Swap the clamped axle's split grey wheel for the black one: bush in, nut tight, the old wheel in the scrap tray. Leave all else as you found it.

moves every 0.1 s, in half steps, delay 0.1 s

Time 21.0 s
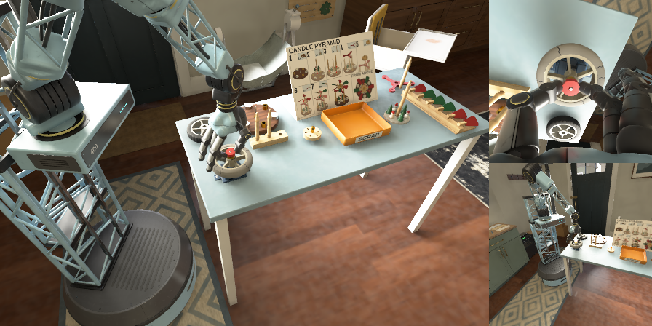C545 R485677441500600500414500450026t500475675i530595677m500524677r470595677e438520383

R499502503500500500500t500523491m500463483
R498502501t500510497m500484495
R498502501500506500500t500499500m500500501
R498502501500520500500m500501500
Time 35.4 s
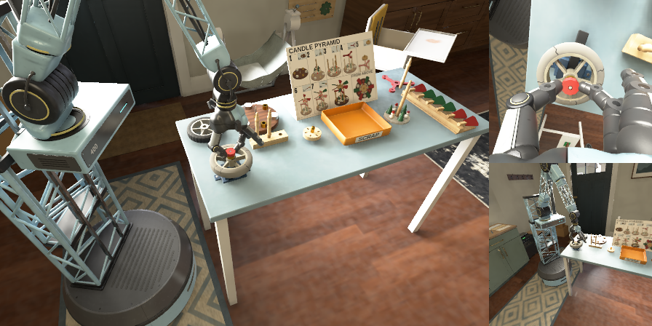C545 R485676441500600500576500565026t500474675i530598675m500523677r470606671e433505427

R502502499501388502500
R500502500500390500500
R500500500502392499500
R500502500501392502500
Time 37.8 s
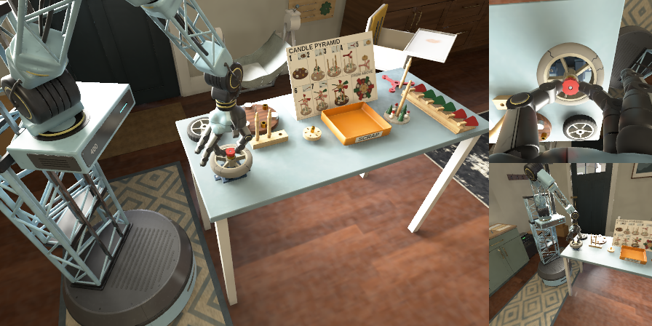C545 R485676441500600500403500476026t500474675i530598675m500524677r470606671e437516389

R500504500502504499500t500499500m500501500
R500504500502518499500
R500504500500552500500t500499500
R500504500500584500500t500499500m500500499
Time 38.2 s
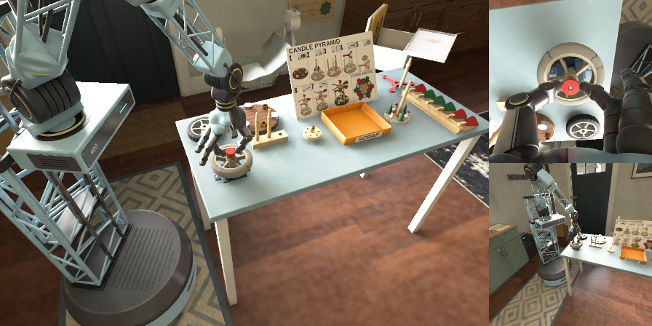C545 R485676441500600500401501485030t500472675i530598675m500526678r470606671e436516389

R501502502500598500500t500496500m500504500
R500500500500600500500t500493500i500513492m500506500r500509494
R500500500500602500500t500493501i500519488r500510493
R498500501500602500500t500496501i500520487
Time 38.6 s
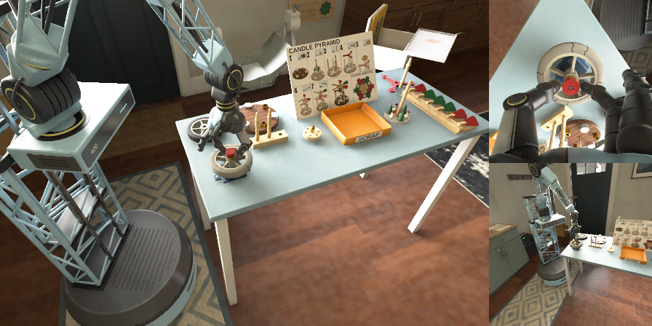C545 R485676441500600500416500555039t500468675i530604672m500530677r470611669e436511399

R500502500500604500500i500514490r500505496
R500502500498606501500i500509493r500505496
R500500500498608501500i500505495r500505496
R500500500500610500500i500503497r500505496
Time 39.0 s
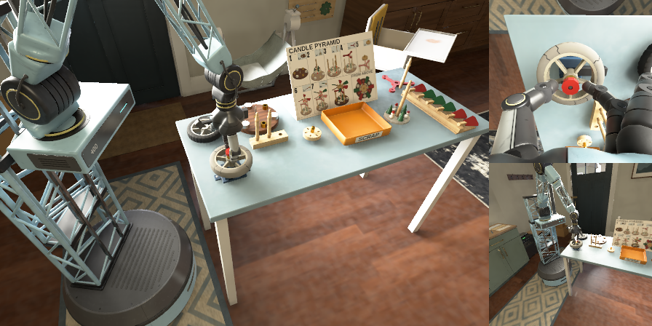C545 R485676441500600500480500598044t500465676i530622660m500532678r470617664e434508411

R499502498500610500500i500502498r500505495
R499502498500612500500r500505495
R500502500500612500500
R500502500500614500500r500503497
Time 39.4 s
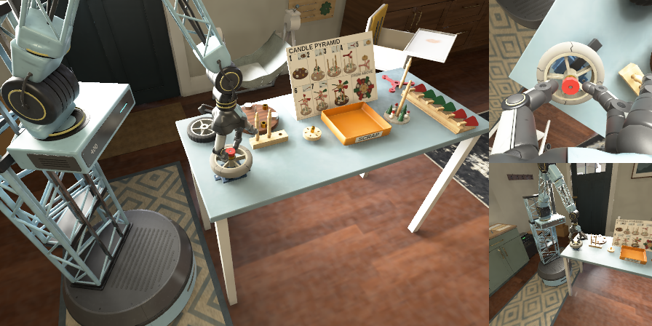C545 R485676441500600500560500580044t500465676i530624657m500532678r470620661e433506422

R500500500500614500500
R500500500500614500500r500503497
R498502501498614501500r500506495
R500502500498614501500
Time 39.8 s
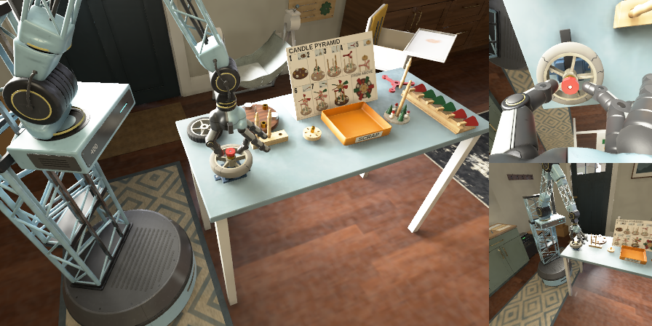C545 R485676441500600501600500507044t500465676i530624657m500532678r470618663e432505432

R501502502500614500500r500505496
R500502500499614498500r500503497
R499502498498614501500
R498502501498612501500
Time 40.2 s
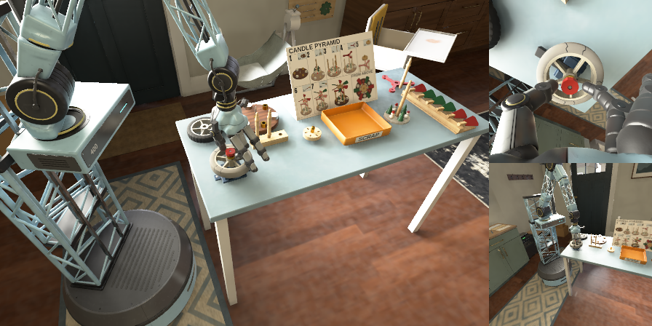C545 R485676441500600500570500429044t500465676i530624657m500532678r470624658e431505442

R500502500499610498500
R500502500499608498500
R500502500500608500500
R500502500498608501500
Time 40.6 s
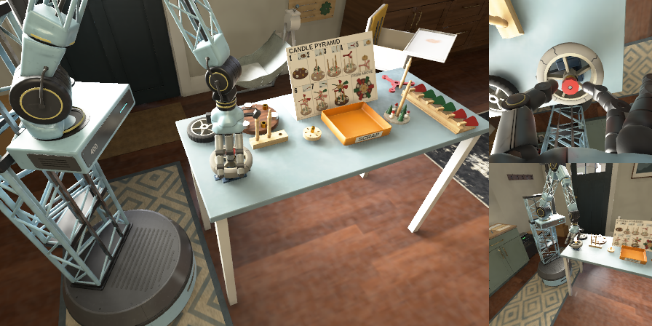C545 R485676441500600501494501400044t500465676i530624657m500532678r470625657e430506453

R500502500498608501500
R501502502500608500500
R500502500500606500500
R499502498498590501500t500504500m500498501
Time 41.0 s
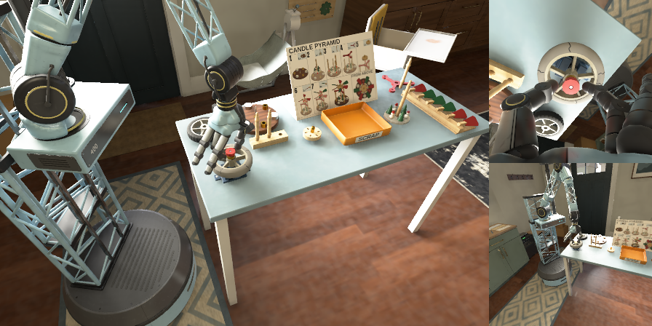C545 R485676441500600501423501436044t500465676i530624657m500532678r470625657e429509464

R498502501498564501500t500508500m500494501
R500502500499536498500t500510500m500491501
Rt500505500m500495500
R500502500500498500500t500505500m500494500
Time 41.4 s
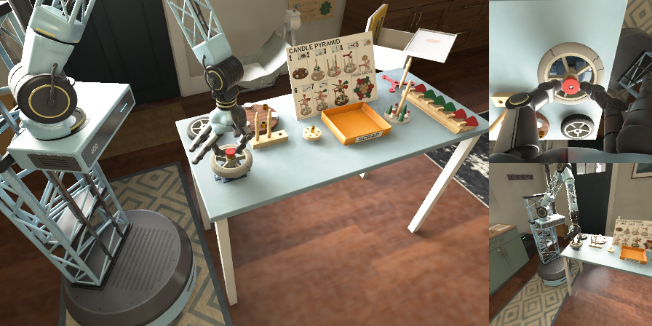C545 R485676441501600500404501473032t500472676i530624657m500527679r470625657e428511472

R500502500498494501500t500505498i500499501m500491497r500499501
R500502500500472500500t500515495i500494505m500476491r500493506
R500502500500432500500t500523490i500493506m500465483
R501502497500404500500t500520492i500492506m500469486r500492506
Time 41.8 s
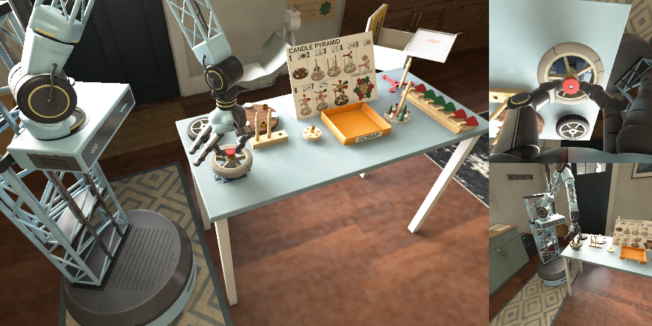C545 R485676441500600500409500458028t500474676i530621660m500525678r470621660e428511471

R500502500500394500500i500492506m500469487r500492506
R500500500500392500500t500520493i500492506r500492506
R499500498501392502500i500492505r500492505
R500500500501392502500i500492505r500492505
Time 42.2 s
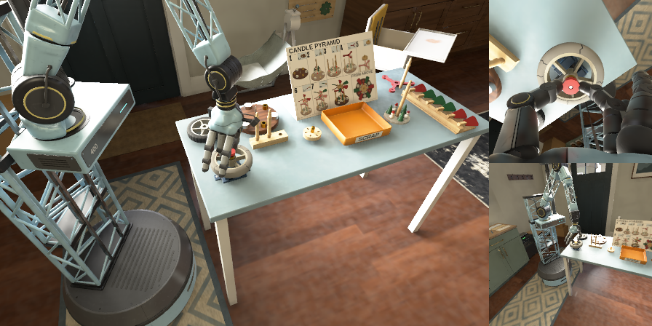C545 R485676441500600499466500406027t500474675i530612667m500524678r470612667e429507461

R502500499503390501500i500492505r500492505
R502500499502388499500i500492505r500492505
R502500499502386499500i500492505r500492505
R500500500500386500500
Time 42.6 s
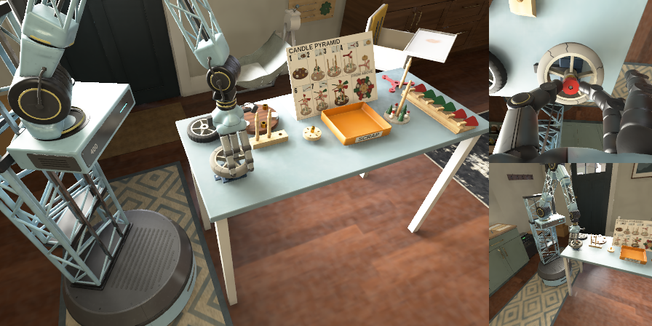C545 R485676441500600500547500412027t500474676i530602673m500524678r470602673e430505450

R502502499500386500500t500519493i500496502m500471488r500496502
R502502499501388502500
R502500499501388502500
R502500499503386501500
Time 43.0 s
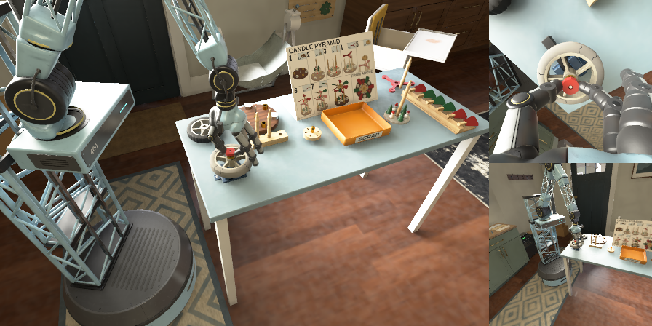C545 R485676441500600499597500477027t500474676i530597676m500524678r470597676e431504439

R500502500502386499500i500499500r500499500
R500502500500386500500
R500500500500386500500
R500502500501388502500i500498500r500498500
